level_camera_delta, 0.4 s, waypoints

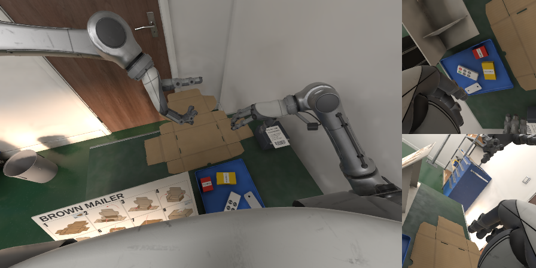R 181 499 339, -31 95 1, -95 -31 4, 104, tips 9 -10 133, 25 112 135, 6 113 135, -11 113 131. L -22 334 322, 91 37 20, 18 -77 62, 84, tips 9 10 133, 20 -112 135, 5 -68 120, -12 -76 126. Base. Head -9 57. Camera 728, 0 84 54, 100 0 0

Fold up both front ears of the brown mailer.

R500500500t500500500i500500500m500500500r500500500 L500500500500500500489t500500500i497500500m501521462r502533446 B500500500 E499500
